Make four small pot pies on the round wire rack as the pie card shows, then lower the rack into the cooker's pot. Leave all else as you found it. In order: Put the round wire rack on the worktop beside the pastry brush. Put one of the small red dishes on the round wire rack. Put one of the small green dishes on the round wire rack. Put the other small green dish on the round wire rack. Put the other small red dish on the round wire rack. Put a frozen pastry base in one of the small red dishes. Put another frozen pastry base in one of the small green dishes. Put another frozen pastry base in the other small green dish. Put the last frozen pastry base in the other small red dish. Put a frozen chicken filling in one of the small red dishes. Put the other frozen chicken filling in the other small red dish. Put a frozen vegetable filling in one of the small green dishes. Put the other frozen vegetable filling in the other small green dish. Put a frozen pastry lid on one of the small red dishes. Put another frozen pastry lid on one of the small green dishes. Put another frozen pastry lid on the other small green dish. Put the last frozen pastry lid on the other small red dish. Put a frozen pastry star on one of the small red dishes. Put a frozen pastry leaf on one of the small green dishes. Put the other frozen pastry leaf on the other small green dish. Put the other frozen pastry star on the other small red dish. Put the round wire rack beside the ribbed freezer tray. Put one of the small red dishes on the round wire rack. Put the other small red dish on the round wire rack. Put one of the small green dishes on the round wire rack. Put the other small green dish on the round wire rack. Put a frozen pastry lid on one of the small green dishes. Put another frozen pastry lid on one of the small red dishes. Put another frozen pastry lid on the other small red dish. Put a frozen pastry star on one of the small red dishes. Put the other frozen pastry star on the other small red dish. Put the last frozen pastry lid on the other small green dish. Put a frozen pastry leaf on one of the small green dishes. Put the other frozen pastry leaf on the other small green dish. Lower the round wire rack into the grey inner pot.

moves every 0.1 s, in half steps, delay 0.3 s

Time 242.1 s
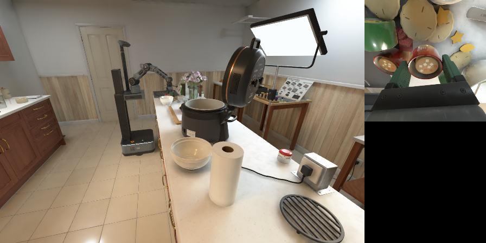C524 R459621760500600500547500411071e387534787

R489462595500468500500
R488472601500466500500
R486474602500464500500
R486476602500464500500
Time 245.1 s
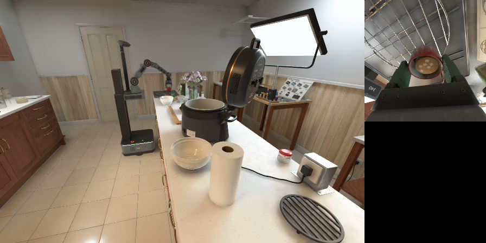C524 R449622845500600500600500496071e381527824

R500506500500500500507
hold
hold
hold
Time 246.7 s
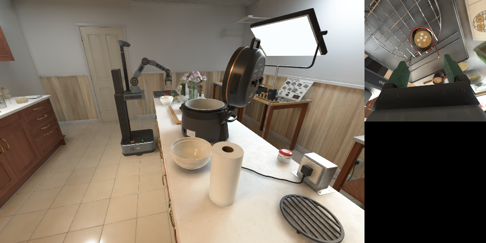C524 R449605834503600498597496475078e372519818

R497514432497536494500
R497514432495536495500
R497514432495536495500
R497514432497536494500
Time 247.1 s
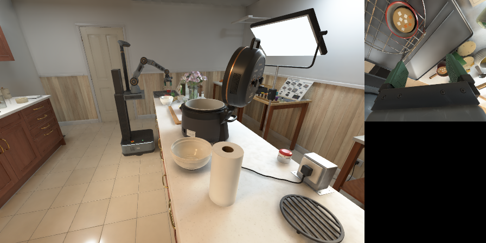C524 R448607820506600494587492451086e371517813

R499514431497536494500
R497514432495536495500
R497518432495536495500
R497520434495536495500
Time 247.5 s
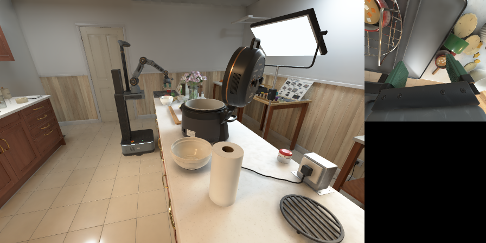C524 R448610805508599490570487430086e370517809

R497526434495536493500
R498532436497536492500
R498540450497528494500
R499542468498518498500
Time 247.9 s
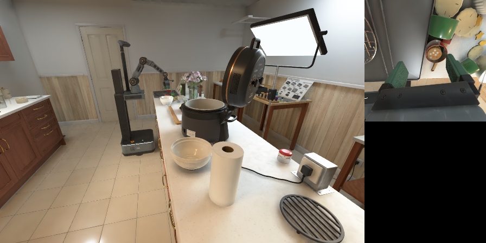C524 R447615791509598484549482414086e372518805

R500528486
R499510494
hold
hold
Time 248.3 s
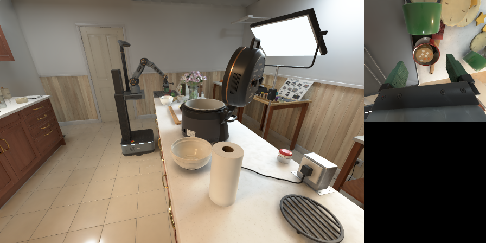C524 R447622783509598482535480409086e376521802

R505518495
R509536491502500500500
R509542491502500502500
R505534493
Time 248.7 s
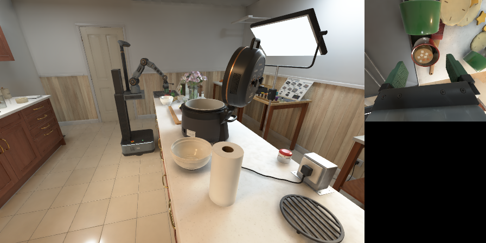C524 R447623783509598482535480409086e377521802

R502524498
R500518498
hold
hold
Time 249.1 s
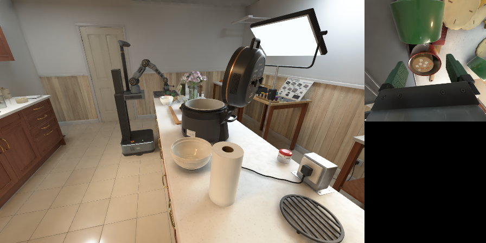C524 R448631781508598483535481408086e381525800

hold
R500500500500500500480
hold
hold
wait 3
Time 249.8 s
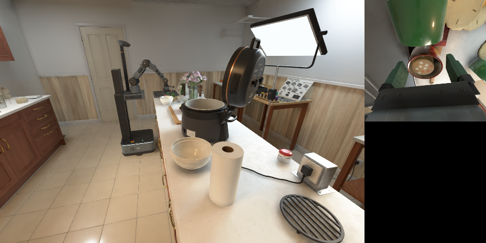C524 R448632781508598483535481408086e382526800

hold
hold
R500490500
R500468500
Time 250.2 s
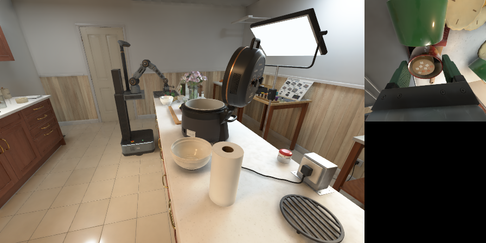C524 R448632781508598483535481408070e382526800

R499442504
R495418509500498500500
R492408524502494502500
R485408545502490502500
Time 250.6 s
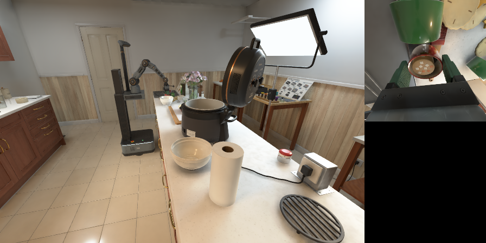C524 R448626781508598483535481408070e379523801

R478422566503486504500
R473438583505480505500
R471456596505478505500
R468470602505476505500
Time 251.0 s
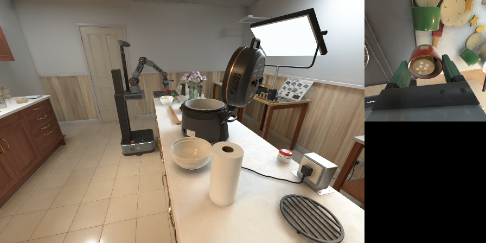C524 R445608790508598484542482411070e368516805

R466482605505474507500
R467490607507474507500
R467496607507474505500
R467502607507476505500
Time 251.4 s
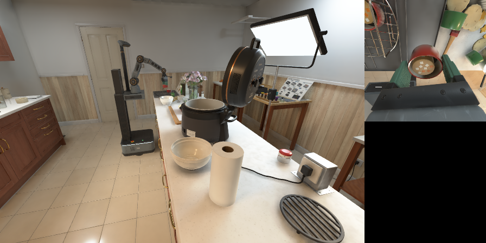C524 R439600811507599489557487419070e360512810

R467510607507476507500
R467516607507476507500
R468526604505474505500
R468540600505476505500
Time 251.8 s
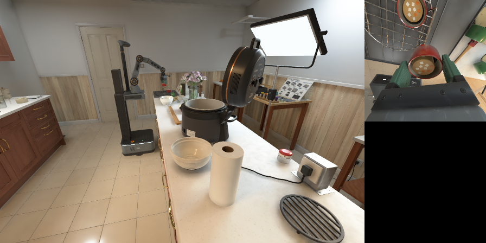C524 R432601833504600495571493430070e357511816

R474556587505480505500
R479572568505484503500
R487574545504488501500
R494566523
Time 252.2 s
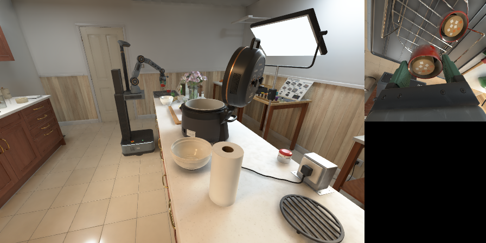C524 R425609853501600498582498443070e360513823

R497546509
R498522502
hold
hold
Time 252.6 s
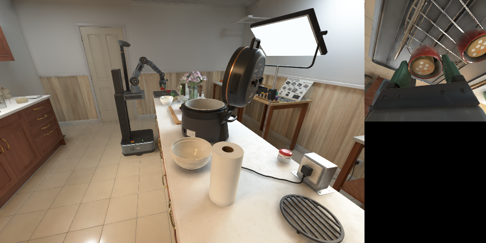C524 R424622860500600500585500447070e366518828

R500510502
R501520504
R502520502
R502514500500500502510
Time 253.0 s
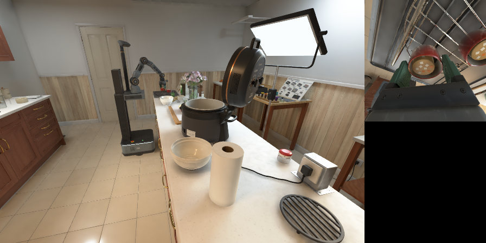C524 R423623860500600500585500447070e367518829

R500506500500500500508
R498502500500500500500
hold
R500496500
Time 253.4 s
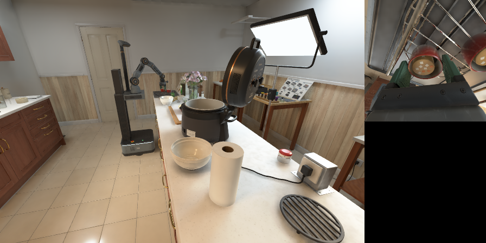C524 R424626860500600500585500447072e369519830

R502476498
R505452493500502500500
R512434476500508500500
R523430456500514500508
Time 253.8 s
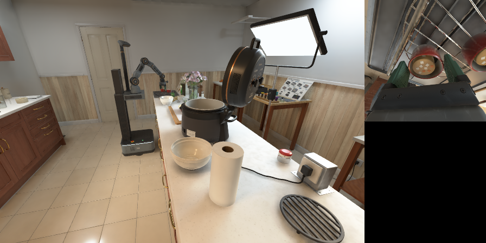C524 R424625860500600500585500447078e368519829

R538440435500520500500
R546456420500524500500
R550472411500528500500
R552482410500528500500
